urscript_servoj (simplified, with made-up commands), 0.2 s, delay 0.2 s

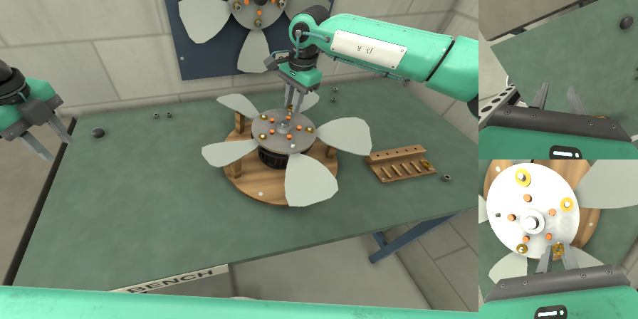R joints 97 27 -94 80 -84 90 -72, 675 -124 141, 0 0 -100, 81 58 0, 23. L joints 115 80 -98 125 -77 101 -59, 423 395 205, 0 0 -100, 97 -25 0, 40. Torso joints 608. Base. Head 3 50. Camera 132 5 533, 64 3 -77, 5 -100 0
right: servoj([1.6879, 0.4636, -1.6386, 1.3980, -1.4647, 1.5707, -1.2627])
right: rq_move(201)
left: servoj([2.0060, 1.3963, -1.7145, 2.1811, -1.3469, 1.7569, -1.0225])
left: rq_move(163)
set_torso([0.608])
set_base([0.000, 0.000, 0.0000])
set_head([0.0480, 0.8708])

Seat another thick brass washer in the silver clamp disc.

right: servoj([1.6583, 0.4652, -1.6461, 1.4014, -1.4869, 1.5446, -1.2608])
right: rq_move(255)
set_base([0.000, 0.000, -0.0003])
set_head([0.0453, 0.8716])
